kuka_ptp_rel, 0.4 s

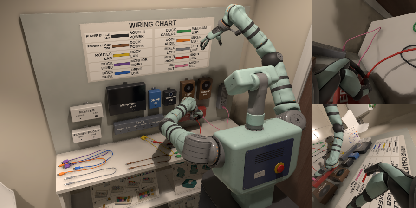R joints 142 43 -69 49 145 -117 -1, 534 -82 606, 44 -29 -85, 27 94 -18, 81, tips 13 -10 103, 18 89 104, 3 90 105. L joints 82 19 -59 62 93 -60 -29, 615 -86 89, 35 0 -93, 0 100 0, 0, tips 16 -30 90, 16 -47 91, 5 -38 53. Torso joints 202. Base. Camera -502 631 921, 82 -31 -48, -35 -93 1

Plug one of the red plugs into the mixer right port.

R: PTP_REL {A1 -0.01, A2 -0.08, A3 -0.01, A4 -0.12, A5 -0.02, A6 0.00, A7 -0.06}
L: PTP_REL {A1 -0.17, A2 0.72, A3 -0.20, A4 1.89, A5 -2.20, A6 1.23, A7 0.36}
L: GRIP(0.2)
L: SET_thumb({thumb_x -0.1, thumb_y 2.3, thumb_z 1.2})
L: SET_index({index_x -0.4, index_y -2.3, index_z 1.2})
